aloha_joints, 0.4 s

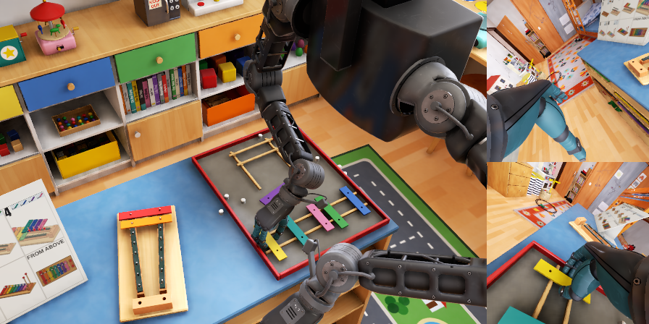R joints -1 27 -78 109 -35 -76 87, 222 -20 27, 4 0 -100, 100 0 4, 26, tips 15 26 124, 24 67 125, 6 67 125, -10 40 66. L joints 33 83 -62 130 30 -52 67, 429 319 239, 0 0 -100, -100 0 0, 96, tips 15 12 123, 21 -106 124, 4 -106 125, -13 -107 122. Torso joints 509. Camera 716 664 1171, -36 -61 -71, -86 50 1
[0.569, 1.446, -1.086, 2.272, 0.524, -0.908, 1.166, 1.00, 0.015, 0.012, 0.123, 0.021, -0.106, 0.124, 0.004, -0.106, 0.125, -0.013, -0.107, 0.122, -0.018, 0.479, -1.365, 1.894, -0.619, -1.333, 1.512, 0.27, 0.015, 0.026, 0.124, 0.024, 0.067, 0.125, 0.006, 0.067, 0.125, -0.010, 0.040, 0.066, 0.509]

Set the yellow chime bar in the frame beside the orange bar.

[0.570, 1.446, -1.086, 2.272, 0.524, -0.908, 1.166, 1.00, 0.015, 0.012, 0.123, 0.021, -0.106, 0.124, 0.004, -0.106, 0.125, -0.013, -0.107, 0.122, -0.019, 0.477, -1.366, 1.886, -0.626, -1.328, 1.517, 0.08, 0.015, 0.031, 0.124, 0.024, 0.063, 0.125, 0.006, 0.062, 0.125, -0.010, 0.040, 0.065, 0.509]
